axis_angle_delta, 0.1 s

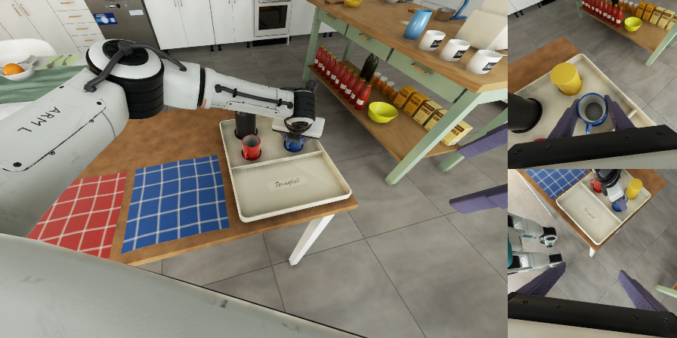R 413 -276 226, 12 28 -95, 92 -39 0, 128. L 655 3 35, 59 -3 -81, -4 -100 0, 59. Base. Head 14 52. Camera 143 19 480, 60 15 -78, 25 -97 0

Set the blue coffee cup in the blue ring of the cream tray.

right position: 0.0 0.0 0.0; gripper: 12.7
left position: 0.0 0.1 -0.2; rotation: 0.97 0.26 0.01 0.5; gripper: 7.7
